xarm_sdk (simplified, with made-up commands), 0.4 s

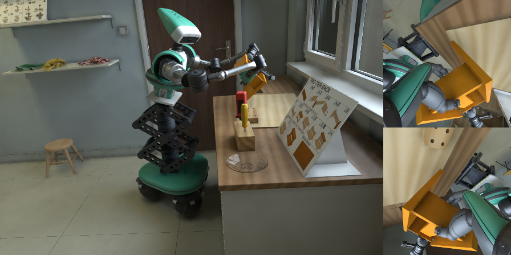R 553 -133 947, 9 99 -11, -70 -1 -71, 63, tips 20 10 125, 24 88 125, 5 87 125, -10 43 56, -22 42 51. L 552 138 948, 12 -99 -11, 70 1 71, 63, tips 22 -9 124, 25 -88 125, 5 -87 125, -11 -43 56, -22 -42 51. Base. Camera 519 -1814 1291, -19 92 -36, 98 17 -9
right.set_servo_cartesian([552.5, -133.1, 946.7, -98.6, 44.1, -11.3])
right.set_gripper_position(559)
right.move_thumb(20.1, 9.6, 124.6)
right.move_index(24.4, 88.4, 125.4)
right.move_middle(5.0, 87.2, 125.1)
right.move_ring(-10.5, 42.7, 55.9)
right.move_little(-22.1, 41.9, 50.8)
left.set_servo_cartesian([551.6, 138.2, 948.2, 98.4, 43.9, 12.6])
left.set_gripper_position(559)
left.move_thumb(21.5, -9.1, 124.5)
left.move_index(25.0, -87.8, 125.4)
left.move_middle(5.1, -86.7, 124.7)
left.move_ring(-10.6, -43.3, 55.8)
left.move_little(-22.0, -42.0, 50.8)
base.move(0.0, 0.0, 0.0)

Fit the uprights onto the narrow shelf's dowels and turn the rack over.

right.set_servo_cartesian([535.4, -133.5, 943.8, -113.7, 57.4, -27.1])
right.set_gripper_position(427)
right.move_thumb(18.6, 51.6, 113.6)
right.move_index(22.3, 64.4, 122.4)
right.move_middle(5.5, 63.1, 120.2)
right.move_ring(-10.7, 43.0, 55.7)
right.move_little(-21.6, 41.8, 51.0)
left.set_servo_cartesian([534.8, 139.1, 945.5, 112.3, 57.5, 26.9])
left.set_gripper_position(424)
left.move_thumb(20.9, -52.1, 113.4)
left.move_index(22.8, -61.9, 122.3)
left.move_middle(5.0, -65.1, 120.1)
left.move_ring(-10.8, -43.6, 55.5)
left.move_little(-21.4, -41.2, 51.0)
base.move(-0.1, 0.0, 0.0)
